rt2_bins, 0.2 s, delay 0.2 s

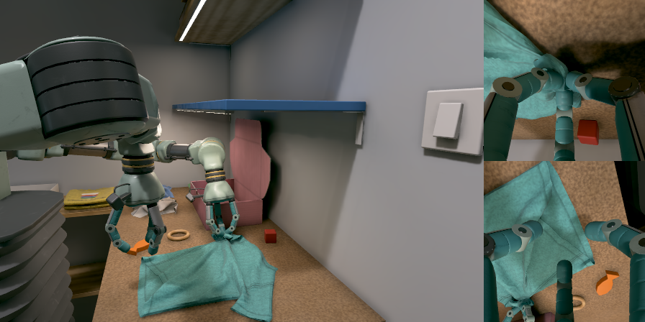R 401 -30 114, 0 0 -100, -63 78 0, 47, tips 0 -33 146, 27 16 145, -27 16 145. L 605 180 30, 10 -28 -96, -5 96 -28, 3, tips 0 9 144, 8 -4 143, -9 -5 144. Base. Camera 465 -637 385, 23 96 -17, 97 -23 1

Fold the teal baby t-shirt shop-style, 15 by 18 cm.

0 131 146 116 128 129 142 184 128 127 129 131 130 130 124 130 130 128 128 128 128 128 128 239 128 128 128 128 128 128 128 128 128 128 128 128
